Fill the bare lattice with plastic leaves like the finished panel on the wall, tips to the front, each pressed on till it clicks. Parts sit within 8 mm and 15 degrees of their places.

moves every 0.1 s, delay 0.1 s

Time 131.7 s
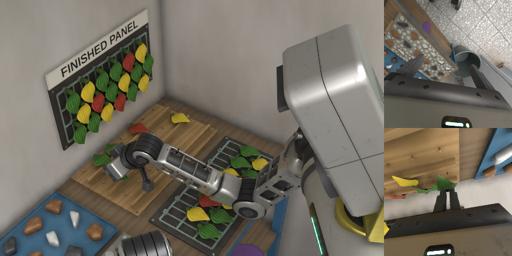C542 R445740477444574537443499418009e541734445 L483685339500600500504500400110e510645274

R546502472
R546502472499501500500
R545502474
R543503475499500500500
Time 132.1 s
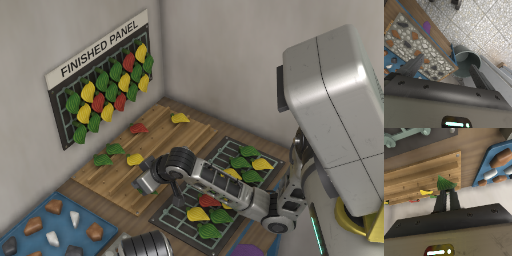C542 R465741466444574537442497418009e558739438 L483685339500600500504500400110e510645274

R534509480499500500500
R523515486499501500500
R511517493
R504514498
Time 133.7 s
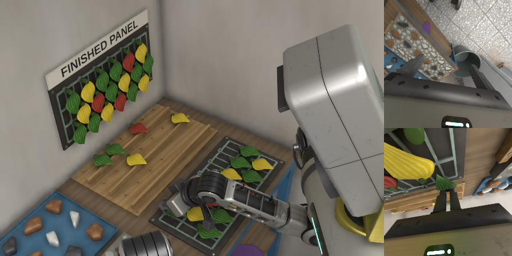C542 R478750458444574537442496419010e574739432 L483685339500600500504500400110e510645274

R500500500500500500496
R500504500
R500509500
R500510500
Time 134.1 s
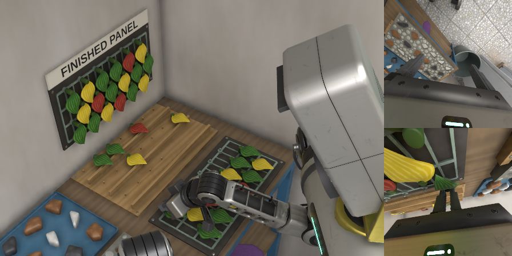C542 R478751458444574537442496419011e575739431 L483685339500600500504500400110e510645274

R500511500
R500506500
R500500500
R500498500
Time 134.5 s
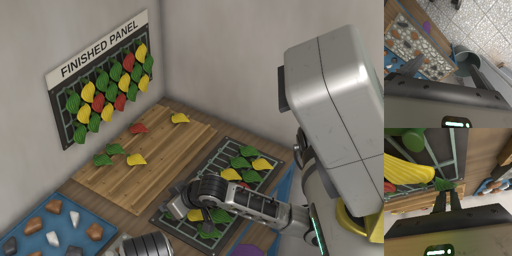C542 R478751458444574537441497419011e575739431 L483685339500600500504500400110e510645274

hold
hold
hold
R501498500500500501513
hold
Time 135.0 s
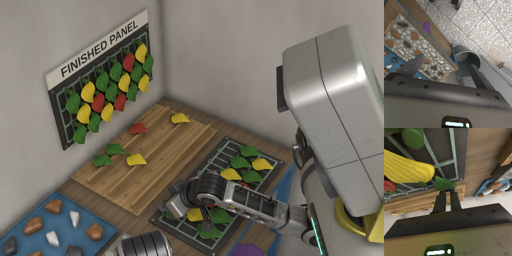C542 R478751458445575537441497419012e574739431 L483685339500600500504500400110e510645274

hold
hold
R499500500
R496494502
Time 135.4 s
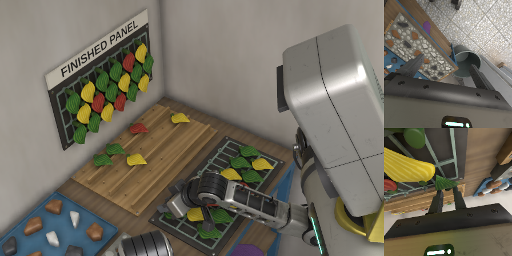C542 R478750458444574537441496419025e574739431 L483685339500600500504500400110e510645274

R492487507
R485481516499499498500
R478479526498499496500
R475486537497500495500
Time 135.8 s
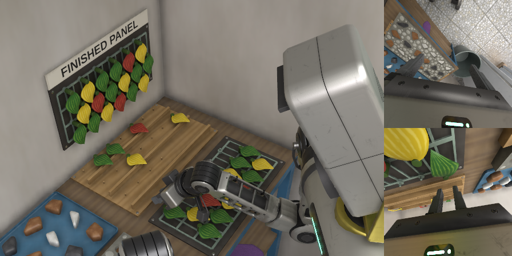C542 R472743464446576535442497419025e563739437 L483685339500600500504500400110e510645274

R476495545497500494500
R477499548497499494500
R477500548497499494500
R477501547497499494500
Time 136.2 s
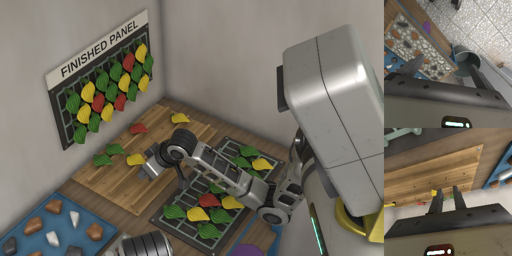C542 R462742484453582531443498418025e547735449 L483685339500600500504500400110e510645274

R478501545497499493500
R482501538497500493500
R486501530497500494500
R490501520497499494500
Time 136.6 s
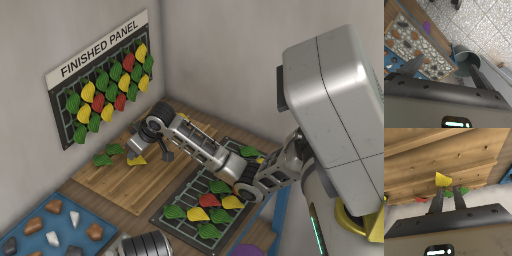C542 R454742501461588526443499418025e534726460 L483685339500600500504500400110e510645274

R494501513497499494500
R498501506
hold
hold
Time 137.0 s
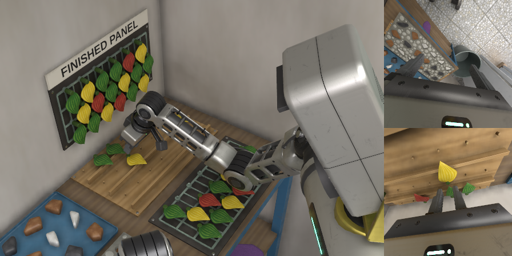C542 R452743504466591523444500417025e530723463 L483685339500600500504500400110e510645274

hold
R498505501
R496510502
R494516503
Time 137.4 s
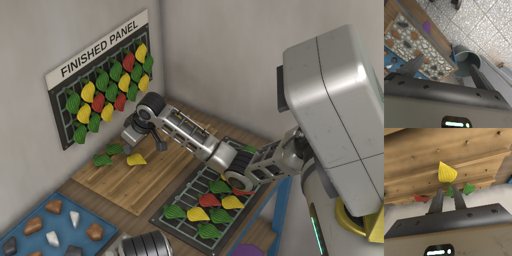C542 R452745505465591523444500417025e530723462 L483685339500600500504500400110e510645274

R493519504
R493519504
R494516504500500500496
R496511503
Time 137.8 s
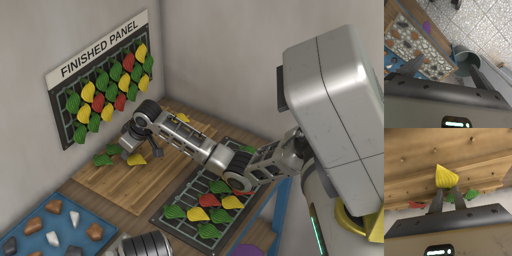C542 R449752506465591523444500417021e529722462 L483685339500600500504500400110e510645274

R498506502500500500496
R499503501
R499501500500500500496
hold
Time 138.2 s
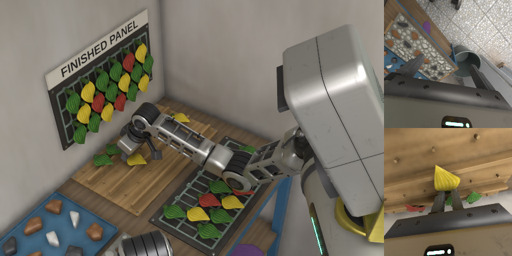C542 R448754507465591523444500417013e529722462 L483685339500600500504500400110e510645274

R500500500500500500497
hold
R500500500500500500497
R500500500500500500497
R500500500500500500497
hold
R500500500500500500497
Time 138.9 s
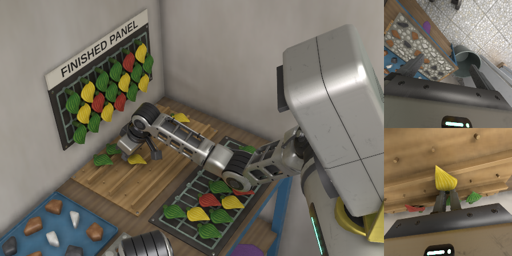C542 R448754507466591523444500417010e529722462 L483685339500600500504500400110e510645274

hold
R500499499
R500495499
R501491499
R503487498500500500506
R508484494
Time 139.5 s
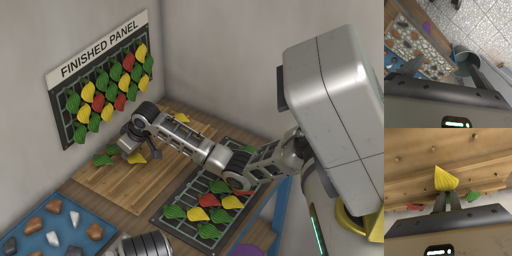C542 R448752507465591523444500417011e529722462 L483685339500600500504500400110e510645274

R518479486
R528478476
R534485468499501500500
R538495462
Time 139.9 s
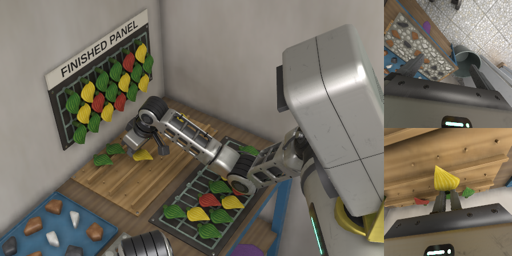C542 R457743499465591524444500417012e536727459 L483685339500600500504500400110e510645274

R540500459499501500506
R540502459499501500500
R539502460499501500500
R537504462498501500500
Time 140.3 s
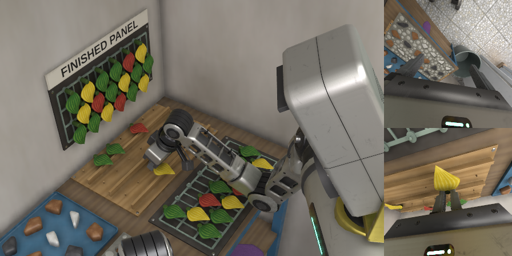C542 R474742482465591523443499418012e551735450 L483685339500600500504500400110e510645274

R530510469498501500500
R521515478499501500500
R511517488
R504514495
